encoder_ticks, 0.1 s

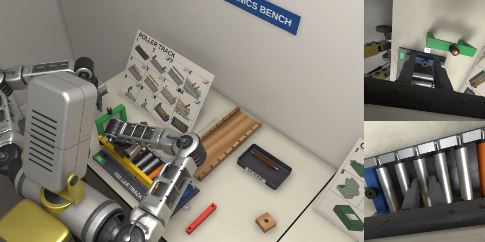R joints 100 -1 -106 98 -99 79 -68, 392 71 63, 30 -5 -95, -18 -98 -1, 19. L joints 111 60 -100 110 -78 94 -51, 408 266 167, 0 0 -100, 98 -17 0, 32. Torso joints 362. Base. Camera -204 -545 1208, 55 37 -75, 57 -82 0
3187,2033,846,3166,918,2943,1273,19,3311,2732,906,3299,1166,3118,1471,32,362,0,0,2048

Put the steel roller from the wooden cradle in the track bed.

3178,2039,851,3154,934,2938,1248,9,3311,2731,906,3298,1166,3118,1471,32,362,0,0,2048
